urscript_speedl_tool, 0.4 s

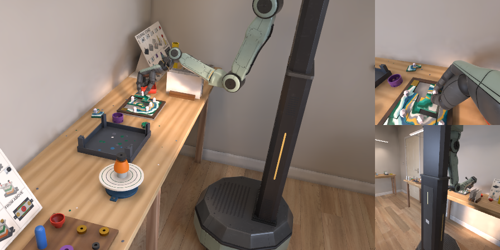R -176 802 1745, -17 82 -54, -95 0 30, 2, tips 20 40 148, 21 70 150, 8 53 77, -13 50 68. Base. Camera 1678, 4 49 87, 100 -8 0

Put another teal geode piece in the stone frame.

speedl(in_tool([-0.025, 0.004, 0.038, 0.04, 0.02, -0.04]), a=5)
rq_move(254)
set_thumb([0.000, 0.000, 0.000])
set_index([0.000, 0.000, 0.000])
set_middle([0.000, 0.000, 0.000])
set_ring([0.000, 0.000, 0.000])
set_base([0.000, 0.000, 0.000])
